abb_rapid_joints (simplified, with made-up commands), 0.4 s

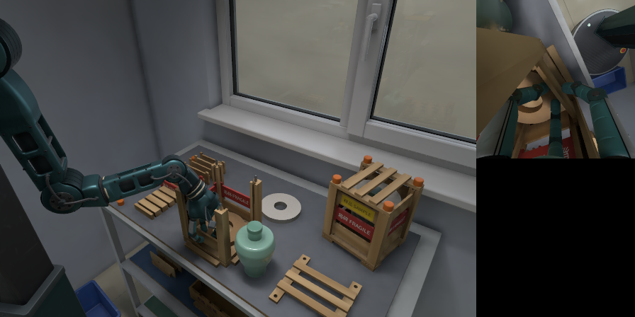R joints 63 0 97 -19 -63 -148, 219 -333 84, 1 2 -100, 1 100 2, 26, tips 0 -21 153, 18 10 153, -18 11 153. Torso joints 823. Base. Camera -436 -560 775, 83 15 -53, 16 -99 -4
MoveAbsJ [62.6,0.1,97.4,-18.9,-63.2,-148.2], v10, fine, tool0;
g_MoveTo 25.6;
Set_thumb [0.0,-21.4,152.8];
Set_index [18.0,10.4,152.9];
Set_middle [-18.3,10.5,152.6];
Set_torso [822.7];
Set_base [0.0,0.0,0.0];

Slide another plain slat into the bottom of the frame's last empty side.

MoveAbsJ [62.6,0.9,107.3,-17.6,-73.3,-151.8], v150, fine, tool0;
g_MoveTo 16.6;
Set_thumb [0.0,-16.0,151.7];
Set_index [12.6,7.6,151.1];
Set_middle [-13.7,7.7,151.0];
